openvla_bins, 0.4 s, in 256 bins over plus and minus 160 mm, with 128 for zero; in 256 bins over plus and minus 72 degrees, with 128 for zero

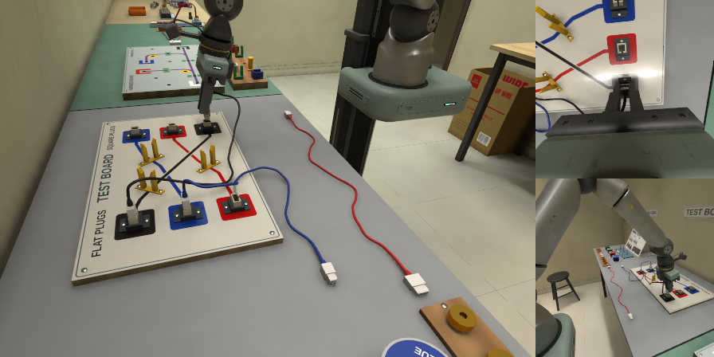R -146 -164 756, -27 83 49, -30 -56 77, 14. Camera 1172, 4 -82 -57

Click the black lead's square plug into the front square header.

128 132 131 127 127 129 17
